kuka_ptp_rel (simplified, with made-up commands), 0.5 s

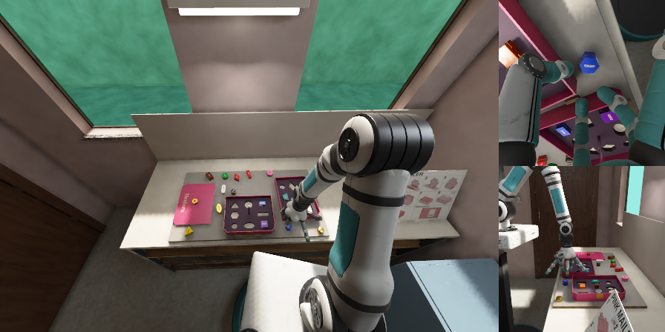R joints -9 28 137 0 14 -101, 402 57 104, 1 0 -100, -35 94 0, 41, tips 0 -29 146, 111 -36 131, 16 23 147, -17 23 146, -108 -35 133. Torso joints 738. Base. Camera 18 203 921, 64 13 -75, 20 -98 0

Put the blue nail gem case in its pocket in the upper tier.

PTP_REL {A1 -0.55, A2 -0.23, A3 0.40, A4 -0.89, A5 0.22, A6 1.06}
